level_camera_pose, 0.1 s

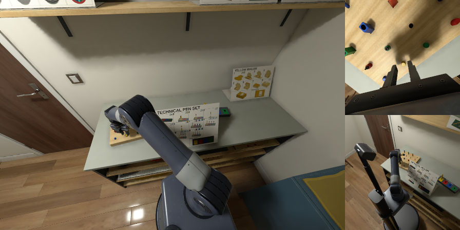R -337 712 436, 0 100 1, 99 0 -14, 30. Base. Head -9 49. Camera 1598, 0 76 65, 100 0 0
R416678359500600501599500486030 B500500500 E500500

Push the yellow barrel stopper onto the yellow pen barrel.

R416681359
